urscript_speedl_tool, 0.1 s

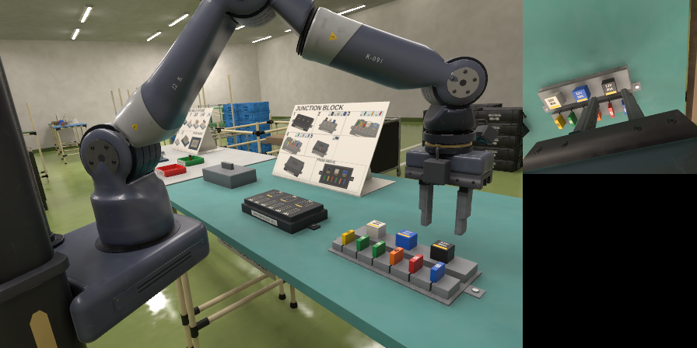R 283 234 474, 0 100 0, 62 0 -79, 42. Base. Camera 1173, -2 25 97, 100 9 0

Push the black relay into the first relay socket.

speedl(in_tool([0.013, 0.004, 0.036, -0.03, 0.02, 0.09]), a=5)
rq_move(157)
set_base([0.000, 0.000, 0.00])
